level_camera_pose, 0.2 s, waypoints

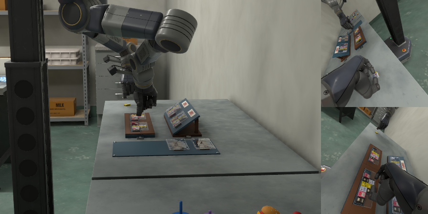R -71 350 1626, -3 100 -1, 8 1 100, 11, tips 18 29 106, 18 65 108, 7 44 74, -10 41 65, -21 39 59. L -163 376 2127, -3 100 3, -10 -3 99, 4, tips 17 -33 107, 18 -59 108, 7 -43 66, -10 -40 59, -21 -40 53. Base. Camera 407, 0 19 98, 100 0 0
R482588657497600499508501600011t500500500i500500500m500500500r500500500l500500500 L459594782497600503490497599004t500500500i500500500m500500500r500500500l500500500 B500500500

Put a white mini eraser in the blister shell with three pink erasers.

R491581641498600499547502588011l501500500 L464590759491599508491491599000t500497498i500504498m500499498r499499499l500499499
